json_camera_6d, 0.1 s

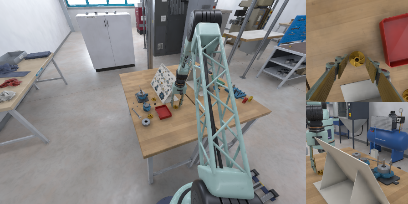R 236 25 1201, 0 75 66, -100 -2 2, 62. Camera 858, 0 -75 -66
{"arm": {"position": [0.236, 0.025, 1.201], "rotation": [-0.023, 0.664, -0.748, -1.000, -0.015, 0.017], "gripper": 0.062}}

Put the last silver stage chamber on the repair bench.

{"arm": {"position": [0.227, -0.007, 1.178], "rotation": [-0.014, 0.663, -0.748, -1.000, -0.010, 0.010], "gripper": 0.062}}
